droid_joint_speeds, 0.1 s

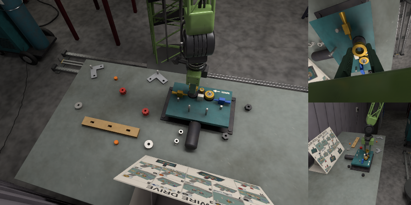R joints 9 49 113 1 19 108, 789 -110 952, 0 1 -100, -89 46 1, 36. Torso joints 816. Base. Camera 1264 -305 1648, -54 3 -84, 20 97 -10

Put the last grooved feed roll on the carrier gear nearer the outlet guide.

[0.01, 0.07, -0.01, 0.01, -0.06, -0.02, 0.77, 0.002, 0.000, 0.000, 0.00]
